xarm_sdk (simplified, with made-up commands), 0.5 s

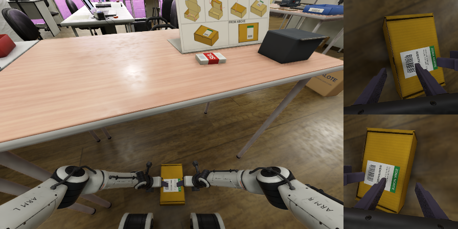R 376 -80 104, 13 33 -93, 7 -94 -33, 74. L 373 71 105, 15 -32 -93, -4 -95 32, 72. Base. Head 0 46. Camera 151 0 981, 69 0 -72, 0 -100 0
right.set_servo_cartesian([376.5, -79.8, 104.3, -160.8, -8.7, 1.5])
right.set_gripper_position(494)
left.set_servo_cartesian([373.3, 71.5, 104.6, 161.0, -8.8, 0.7])
left.set_gripper_position(481)
base.move(0.0, 0.0, 0.0)
head.move(0.0, 46.0)

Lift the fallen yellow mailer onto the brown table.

right.set_servo_cartesian([380.2, -63.4, 82.9, -160.6, -9.8, 1.4])
right.set_gripper_position(414)
left.set_servo_cartesian([377.4, 56.2, 83.3, 160.8, -10.1, 1.0])
left.set_gripper_position(414)
head.move(-0.1, 46.0)
